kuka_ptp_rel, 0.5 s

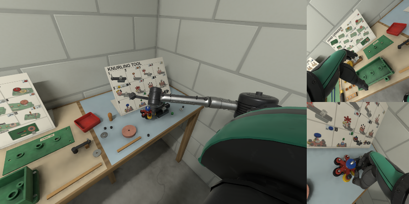R joints 44 70 -54 115 30 -86 91, 478 -376 921, 5 -7 -100, 67 -74 8, 9, tips 17 29 106, 18 64 108, 6 43 74, -10 41 66, -21 39 60. L joints 39 61 -14 130 58 -98 41, 439 264 1102, 0 0 -100, -100 0 0, 96, tips 15 12 123, 21 -106 124, 4 -106 125, -13 -107 122, -28 -104 102. Torso joints 299. Base. Head -38 34. Camera 101 -54 1368, 61 -51 -61, -61 -79 4

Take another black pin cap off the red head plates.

R: PTP_REL {A1 -1.83, A2 7.29, A3 0.55, A4 -1.00, A5 5.76, A6 21.12, A7 -17.65}
R: GRIP(3.0)
R: SET_thumb({thumb_x 1.0, thumb_y 3.8, thumb_z -1.2})
R: SET_index({index_x 0.6, index_y -1.9, index_z 0.3})
R: SET_middle({middle_x 0.1, middle_y -0.3, middle_z -3.3})
R: SET_ring({ring_x 0.1, ring_y -0.3, ring_z -3.0})
R: SET_little({little_x 0.6, little_y 0.1, little_z -2.1})
